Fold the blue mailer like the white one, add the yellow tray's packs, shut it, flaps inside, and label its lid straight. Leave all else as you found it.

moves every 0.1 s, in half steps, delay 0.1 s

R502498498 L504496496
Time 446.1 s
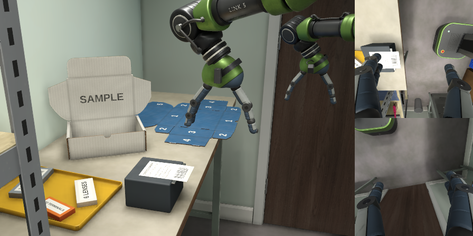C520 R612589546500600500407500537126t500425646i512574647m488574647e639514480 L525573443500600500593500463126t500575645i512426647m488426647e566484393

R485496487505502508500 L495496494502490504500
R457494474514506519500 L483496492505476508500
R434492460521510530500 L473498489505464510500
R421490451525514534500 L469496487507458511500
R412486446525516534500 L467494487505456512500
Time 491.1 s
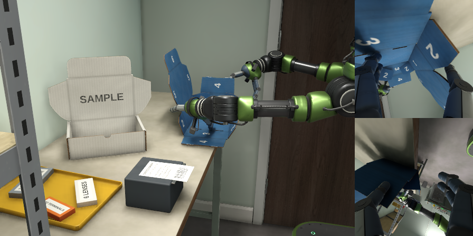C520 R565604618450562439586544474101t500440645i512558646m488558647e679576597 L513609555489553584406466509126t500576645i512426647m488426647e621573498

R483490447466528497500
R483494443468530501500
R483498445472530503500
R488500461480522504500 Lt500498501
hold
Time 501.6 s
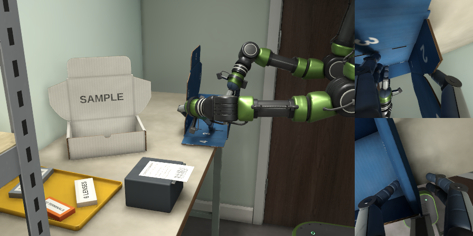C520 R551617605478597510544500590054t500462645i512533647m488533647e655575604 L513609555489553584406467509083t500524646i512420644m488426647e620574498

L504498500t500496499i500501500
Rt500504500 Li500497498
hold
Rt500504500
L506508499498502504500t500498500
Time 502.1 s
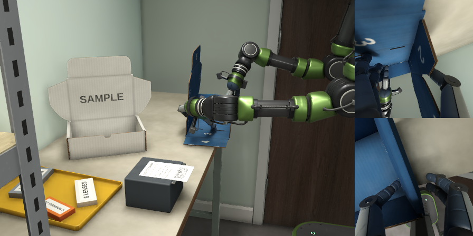C520 R551616605478597510544500590052t500464646i512533647m488533647e656575604 L513609555488553584407466509085t500521645i512411639m488426647e621574498

L510518501499502508500
L512520501497502508500
hold
hold
L506518497
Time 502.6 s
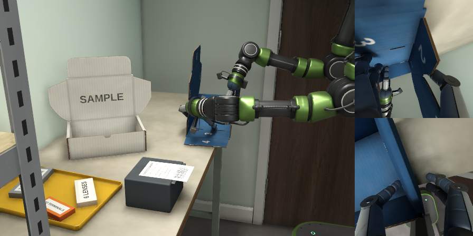C520 R551616605478597510544500590051t500465646i512533647m488533647e655575604 L514609556488553584407465509085t500522646i512412639m488426647e622574498

R502500502
hold
hold
hold
R500498500i500498500m500498500
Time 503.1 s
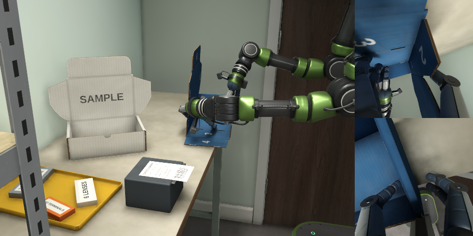C520 R551617606478597510544500590051t500465646i512533647m488533647e656575604 L514610556488553584406466508085t500522646i512413640m488426647e621574498

R500496500t500501500i500495500m500495500
R500494502
R500494502i500495500m500495500
R500494500t500501500i500494500m500495500
R500496498i500494500m500495500
Ri500494500m500495500
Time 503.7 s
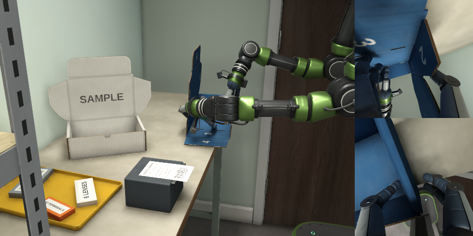C520 R551616606478597510544500590044t500465646i512525647m488526647e655575604 L514610556488553584406466508085t500521646i512413640m488426647e621574498

R500498498i500494500m500495500
Ri500494500m500495500
Ri500494500m500495500
Ri500494500m500495500
Ri500494500m500495500
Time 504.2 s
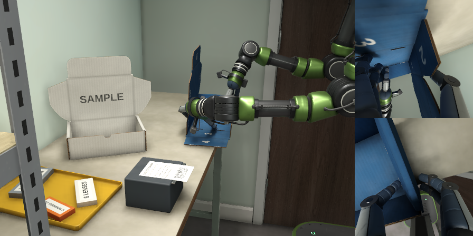C520 R551615606478597510544500590036t500465646i512517647m488519647e655575604 L514610556488553584406466508085t500521646i512413640m488426647e621574498

Ri500494500m500495500
Ri500494500m500495500
Ri500494500m500494500
R502498502i500494500m500499500
R502496504i500497499m500498499
